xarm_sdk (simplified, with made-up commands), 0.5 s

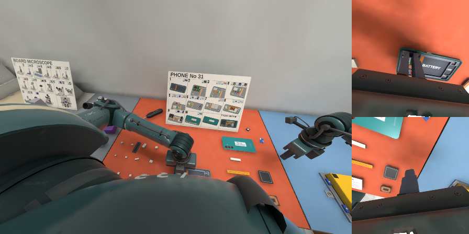R 499 -255 94, 1 0 -100, 80 -60 1, 0. L 276 109 22, 1 0 -100, 35 -94 1, 8. Base. Head 28 47. Camera 99 38 558, 60 32 -73, 47 -88 0
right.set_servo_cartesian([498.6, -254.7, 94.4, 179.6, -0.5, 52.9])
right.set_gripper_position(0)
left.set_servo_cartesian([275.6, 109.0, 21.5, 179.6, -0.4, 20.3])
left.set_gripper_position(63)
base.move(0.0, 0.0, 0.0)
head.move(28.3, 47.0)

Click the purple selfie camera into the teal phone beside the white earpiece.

right.set_servo_cartesian([498.4, -254.5, 94.2, 179.6, -0.5, 52.9])
left.set_servo_cartesian([275.7, 109.2, 20.1, 179.4, -0.8, 20.2])
left.set_gripper_position(54)
base.move(-0.1, -0.1, 0.0)
